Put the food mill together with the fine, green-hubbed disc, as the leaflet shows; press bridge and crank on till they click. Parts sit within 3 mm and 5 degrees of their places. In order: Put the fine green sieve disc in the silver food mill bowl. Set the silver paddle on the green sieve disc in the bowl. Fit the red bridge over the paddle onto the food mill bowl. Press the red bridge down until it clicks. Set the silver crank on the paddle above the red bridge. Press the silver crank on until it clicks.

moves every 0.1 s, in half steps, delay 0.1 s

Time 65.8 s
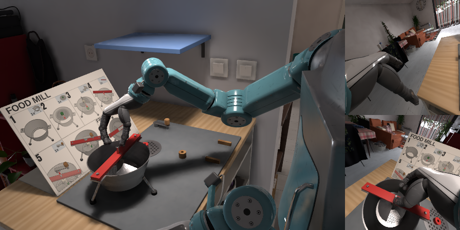C526 R453597416488590458408505538035t515522625i521571626m504573625e544589441 L481610328463590522589527538096t515512623i521394624m504394625e545616272

R491508516507498506500m500499500
R492514512505500506500
hold
R499506502
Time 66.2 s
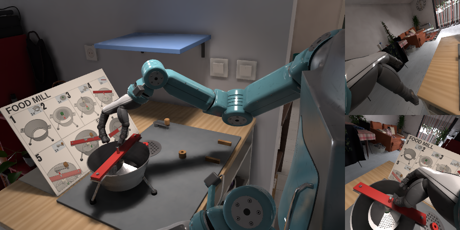C526 R451599420485591462407500537034t515522625i521571626m504572625e545589442 L481610328463590522589527538096t515512623i521394624m504394625e545616272

hold
hold
R500508500
R500518500
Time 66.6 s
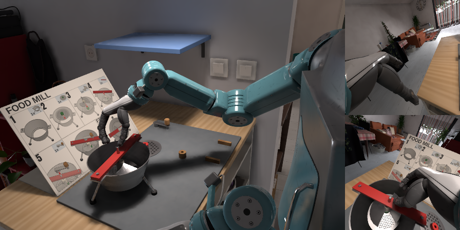C526 R451600420485591462407500537034t515522625i521571626m504572625e545589442 L481610328463590522589527538096t515512623i521394624m504394625e545616272

R500520500
R500518500
R500516500
R501522498
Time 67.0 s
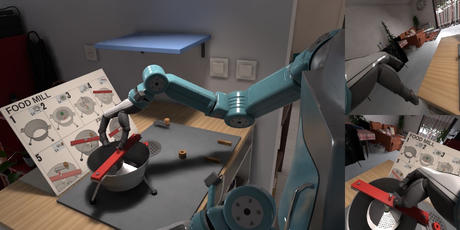C526 R451602420485591462407499537034t515522625i521571626m504572625e546591441 L481610328463590522589527538096t515512623i521394624m504394625e545616272

R501528498
R501534498
R499536498t498500500
R499536496
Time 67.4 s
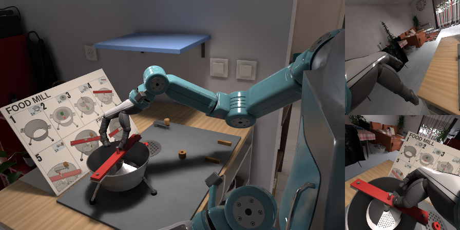C526 R451603420484591462407499537034t518522624i521571626m504572625e547591441 L481610328463590522589527538096t515512623i521394624m504394625e545616272

Rt496500500
Rt495500500
hold
Rt494500500
R497532495t494496500i500504500m500503500
R497514495t493489500i500509500m500509500
R499492496502504499500t493487500i500509500m500509500
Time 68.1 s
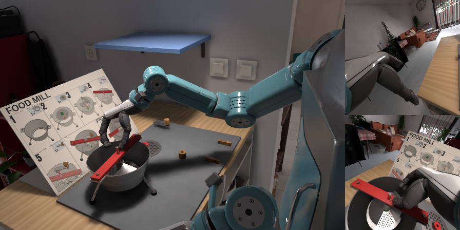C526 R451603420485591461407500536035t518522624i521572626m504572625e546591441 L481610328463590522589527538096t515512623i521394624m504394625e545616272

R503470503501512502500t493486501
R510452516503518505500t496490500
R516456532503526505500t502500500
R517468547501532502500t504503500
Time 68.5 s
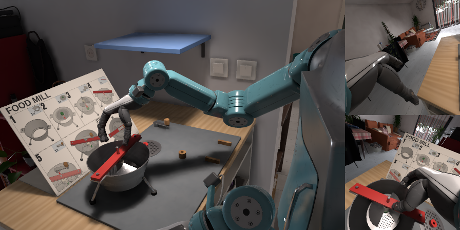C526 R452597422481591464411499545058t510508624i521581626m504581625e546590442 L481610328463590522589527538096t515512623i521394624m504394625e544617272

R521484563499536502500t504504500
R526492573501538504500
R529500578501538502500
R527500577501538502500
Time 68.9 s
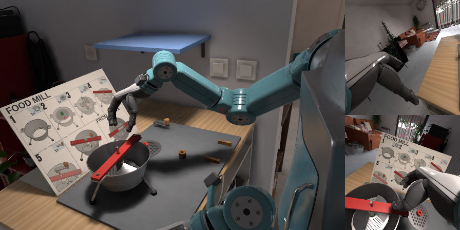C526 R456593434471591470424497565054t514512624i521581626m504581625e550590445 L481610328463590522589527538096t515512623i521394624m504394625e545616272

R527502577501538502500
R527504577503538503500
R527512577501538502500e527502514
R526518575501538502500
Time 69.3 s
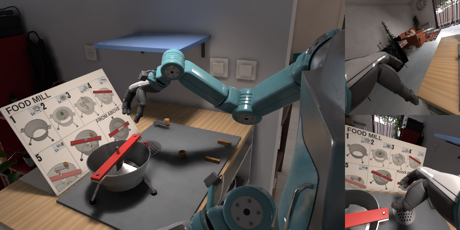C526 R462594451462591481445495583054t515512624i521581626m504581625e555592448 L481610328463590522589527538096t515512623i521394624m504394625e545616272

R526526573501538502500
R525534570501538502500
R524540568503538503500
R524542568503538503500
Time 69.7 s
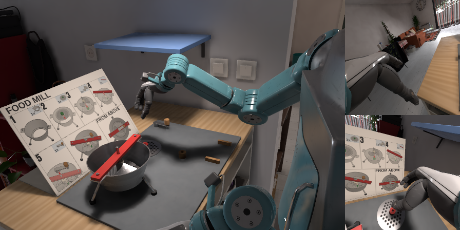C526 R468600469456590494474493596054t515512624i521581626m504581625e561594449 L481610328463590522589527538096t515512623i521394624m504394625e545616272

R524542568501538504500
R524542568501538504500
R522542567501538502500e501504496
R522542567501538502500e496502499
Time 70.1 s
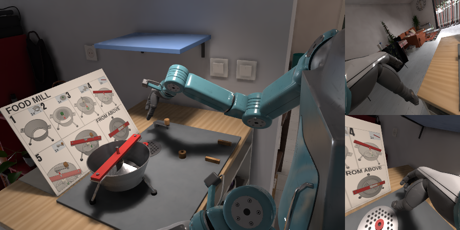C526 R473609484454588508502492600054t515512624i521581626m504581625e563596447 L481610328463590522589527538096t515512623i521394624m504394625e545616272

R522540567503538503500e491500495
R522540565503538503500e488500492
R519534556501534502500
R515530546501526502500
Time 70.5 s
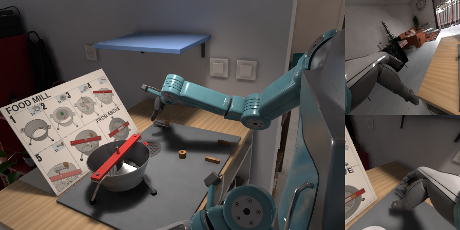C526 R478617499456587521529491595054t515512624i521581626m504581625e560596446 L481610328463590522589527538096t515512623i521394624m504394625e545616272

R511520533501518502500
R508514521500512500500
R503506511500506500500
hold
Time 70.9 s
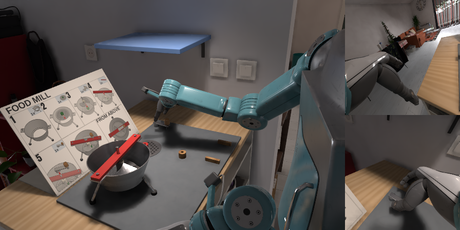C526 R480621505458587527540492591054t515512624i521581626m504581625e559595446 L481610328463590522589527538096t515512623i521394624m504394625e545616272

hold
hold
R490514505492500491500t501505500i500495500m500495500
R481528513483498480500
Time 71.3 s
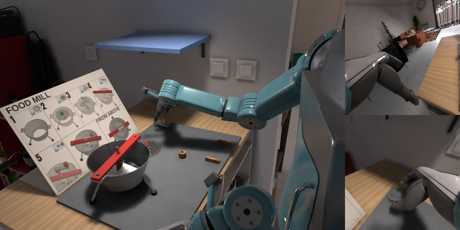C526 R480622506460588525541492591053t515513624i521580626m504580625e557594446 L481610328463590522589527538096t515512623i521394624m504394625e545616272

R477534514479498479500t500505500i500495500m500495500
R480532513482498482500t500504500i500494500m500495500
R485526508487498488500t500504500i500494500m500495500
R490520505494498492500i500494500m500495500
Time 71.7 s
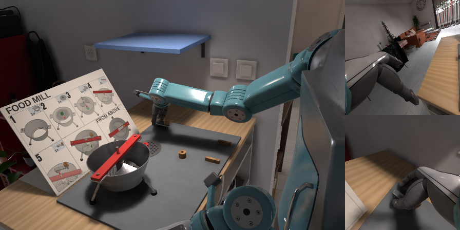C526 R476629508471595514539499592041t515518624i521574626m504574625e547588446 L481610328463590522589527538096t515512623i521394624m504394625e545616272

R495514503t500504500i500494500m500495500
R498508501i500494500m500495500
R498504499500500500500t500504500i500494500m500495500
R500502500t500504500i500494500m500495500
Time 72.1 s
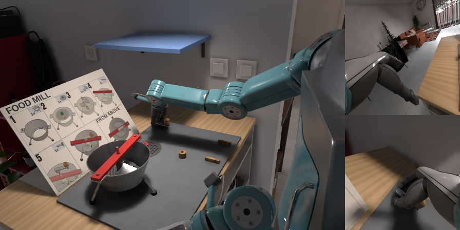C526 R475632509473596512538499592030t515522624i521566626m504568625e544585445 L481610328463590522589527538096t515512623i521394624m504394625e545616272

Rt500504500i500494500m500495500
Rt500504500i500494500m500495500
Rt500504500i500493500m500495500
Rt500499500i500498499m500495500
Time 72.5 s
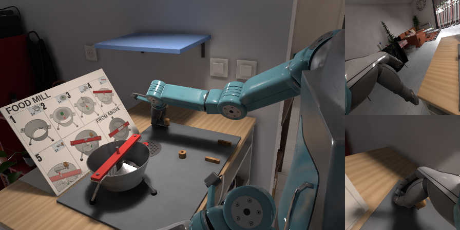C526 R475632509473596512538499592020t515526624i521560626m504561625e543585445 L481610328463590522589527538096t515512623i521394624m504394625e545616272

Rt500499500m500495500
Rm500494500
Rm500494500
Rt500506499i500498499m500499499
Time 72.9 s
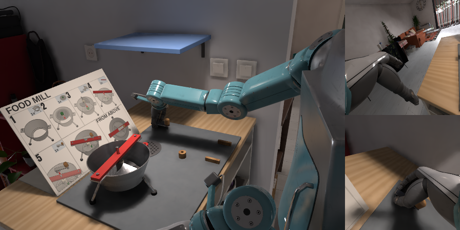C526 R475632509473596512538499592019t515523625i521559625m504556626e544585445 L481610328463590522589527538096t515512623i521394624m504394625e545616272

Rt501513498i500494499m500498498
Rt501517496i500492497m500497497
Rt500512497i500493498
Rt500512497i500491497m501495498
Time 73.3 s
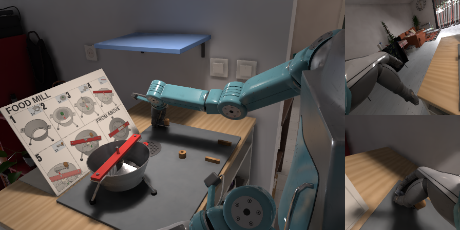C526 R475632509473596512538499592016t515526624i521558625m504557625e544585445 L481610328463590522589527538096t515512623i521394624m504394625e545616272

hold
hold
R496480484498492499500
R492460464498486499500
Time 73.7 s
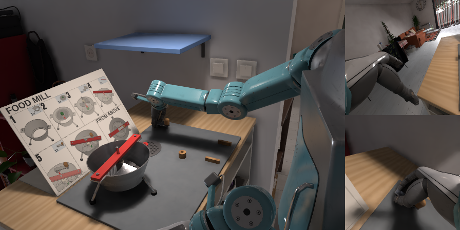C526 R475631508473596512538499593016t515526624i522558625m504557626e544585445 L481610328463590522589527538096t515512623i521394624m504394625e545616272

R489448447500478500500
R487446431501472498500t501514497
R484444420501468498500t502516496i498490496m500494497e524518503
R483444411501464498500t502517495i498489496
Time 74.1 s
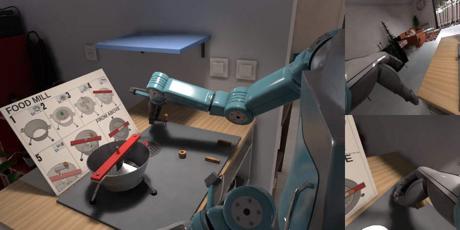C526 R472620496472596507521499598016t515526624i522558625m504557626e548589445 L481610328463590522589527538096t515512623i521394624m504394625e545616272

R481444409499462498500
R481442409499462498500
R479442408499462498500t502516496
R480444406499462498500
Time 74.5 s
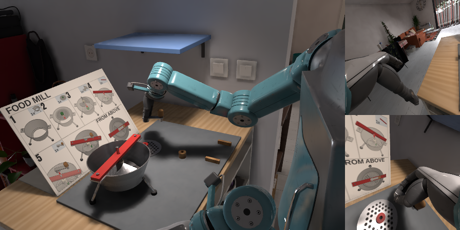C526 R469608476473596500494499600015t515527624i520558625m504556625e551592444 L481610328463590522589527538096t515512623i521394624m504394625e545617272

R480444406498462499500
R480448406500462500500e480490492
R481458404501464498500e476490489
R479466404499464498500t501515496i500489496m500495498e474492484
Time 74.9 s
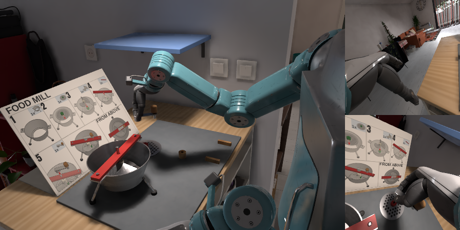C526 R464596453475596492464498593015t516527624i520558625m504556625e546590442 L481610328463590522589527538096t515512623i521394624m504394625e545616272

R478478399499462498500t501513497i500490497m500496498
R479488396499462498500t500512497i500491497
R479496396499464498500
R478498399500466500500
